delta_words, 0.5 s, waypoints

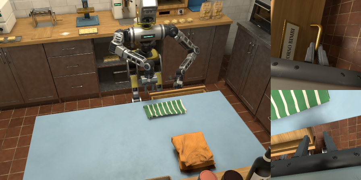R 73 1039 1305, 1 100 -10, -98 0 -18, 40. L 301 1238 1485, -25 64 -73, -13 72 68, 10. Base. Camera 1932, -2 62 79, 100 2 0

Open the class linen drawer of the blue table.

R away 1 tipaway 0 L left 7 down 1 away 37 cw 1 close 5 B500500500
